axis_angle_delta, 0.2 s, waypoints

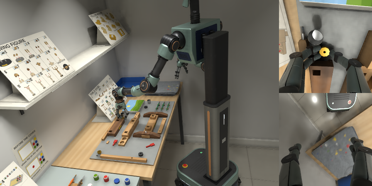R 433 -237 162, 0 0 -100, 0 100 0, 126, tips 0 -75 146, 12 74 147, -12 74 147. L 455 472 29, -1 0 -100, -83 -56 0, 21, tips 0 19 144, 12 -20 146, -12 -19 146. Base. Camera -980 1276 992, 74 -52 -42, -62 -77 -15

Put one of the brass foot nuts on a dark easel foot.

right position: 0.0 0.0 0.0; rotation: 0.56 -0.83 0.02 0.1
left position: 0.0 0.0 0.0; gripper: 0.3; thumb: 0.0 -1.6 -0.7; index: 0.0 1.3 -0.5; middle: 0.0 1.2 -0.5
base: 0.0 0.0 0.0
